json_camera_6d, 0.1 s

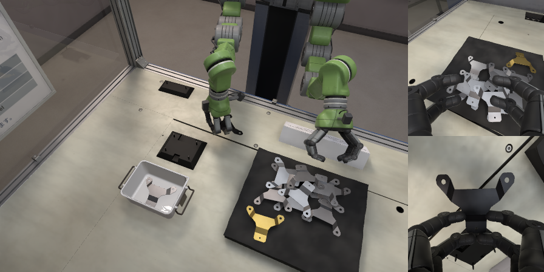R 45 -26 967, 0 68 73, 34 69 -64, 28, tips 18 -22 131, 18 22 131, -18 9 127, -18 -9 126. L 360 74 780, -4 100 5, -100 -5 7, 46, tips 18 31 131, 18 -31 131, -18 -31 131, -18 31 131. Camera 824, -3 -60 -80
{"right": {"position": [0.045, -0.026, 0.967], "rotation": [0.941, -0.248, 0.232, 0.340, 0.691, -0.638], "gripper": 0.028, "thumb": [0.018, -0.022, 0.131], "index": [0.018, 0.022, 0.131], "middle": [-0.018, 0.009, 0.127], "ring": [-0.018, -0.009, 0.126]}, "left": {"position": [0.360, 0.074, 0.780], "rotation": [-0.075, 0.049, -0.996, -0.996, -0.047, 0.073], "gripper": 0.046, "thumb": [0.018, 0.031, 0.131], "index": [0.018, -0.031, 0.131], "middle": [-0.018, -0.031, 0.131], "ring": [-0.018, 0.031, 0.131]}}

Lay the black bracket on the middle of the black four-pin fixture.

{"right": {"position": [0.027, -0.020, 0.957], "rotation": [0.872, -0.345, 0.347, 0.489, 0.611, -0.622], "gripper": 0.014, "thumb": [0.018, -0.016, 0.128], "index": [0.018, 0.012, 0.127], "middle": [-0.018, 0.011, 0.127], "ring": [-0.018, -0.011, 0.127]}, "left": {"position": [0.360, 0.074, 0.780], "rotation": [-0.075, 0.049, -0.996, -0.996, -0.047, 0.073], "gripper": 0.046, "thumb": [0.018, 0.031, 0.131], "index": [0.018, -0.030, 0.130], "middle": [-0.018, -0.031, 0.131], "ring": [-0.018, 0.031, 0.131]}}
